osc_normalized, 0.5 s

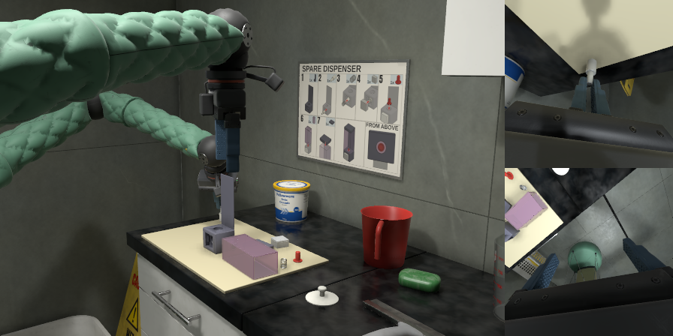R 705 -226 310, 0 0 -100, 0 -100 0, 110. L 785 372 61, 17 47 -87, -94 34 0, 9. Base. Camera 569 -1074 465, 21 96 -20, 98 -21 0

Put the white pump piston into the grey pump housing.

[0.000, 0.000, 0.000, 0.000, 0.000, 0.000, -1.00, -0.013, -0.013, 0.121, -0.052, 0.015, 0.091, 0.87, 0.000, 0.000, 0.000]
